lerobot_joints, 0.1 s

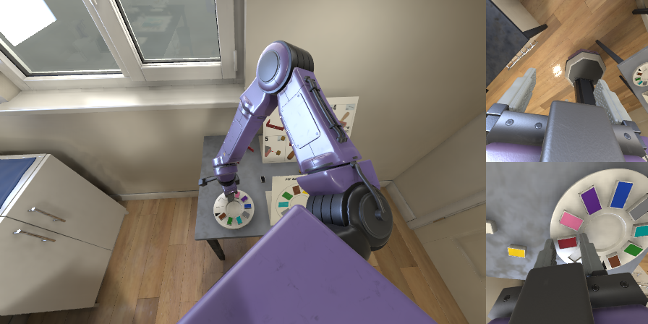R joints 118 23 15 116 89 28 -9, 399 -232 37, 0 0 -100, -94 33 0, 39. L joints 170 -4 -13 99 31 -85 10, 468 310 437, 0 0 -100, 0 -100 0, 94. Torso joints 789. Base. Head -42 54. Camera 105 -49 736, 44 -39 -81, -67 -74 0
{"right_j1.pos": 118.5, "right_j2.pos": 23.5, "right_j3.pos": 15.2, "right_j4.pos": 115.6, "right_j5.pos": 89.4, "right_j6.pos": 28.5, "right_j7.pos": -8.8, "right_grip.pos": 42, "left_j1.pos": 169.6, "left_j2.pos": -4.0, "left_j3.pos": -13.1, "left_j4.pos": 99.4, "left_j5.pos": 31.0, "left_j6.pos": -84.7, "left_j7.pos": 10.2, "left_grip.pos": 100, "t1.pos": 789.3, "forward.pos": 0.0, "left.pos": 0.0, "turn_left.pos": 0.0, "pan.pos": -41.9, "tilt.pos": 54.0}

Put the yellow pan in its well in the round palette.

{"right_j1.pos": 122.4, "right_j2.pos": 26.1, "right_j3.pos": 16.2, "right_j4.pos": 116.4, "right_j5.pos": 93.8, "right_j6.pos": 32.6, "right_j7.pos": -13.3, "right_grip.pos": 42, "left_j1.pos": 169.6, "left_j2.pos": -4.0, "left_j3.pos": -13.1, "left_j4.pos": 99.4, "left_j5.pos": 31.0, "left_j6.pos": -84.7, "left_j7.pos": 10.2, "left_grip.pos": 100, "t1.pos": 789.3, "forward.pos": 0.0, "left.pos": 0.0, "turn_left.pos": 0.0, "pan.pos": -41.8, "tilt.pos": 54.0}
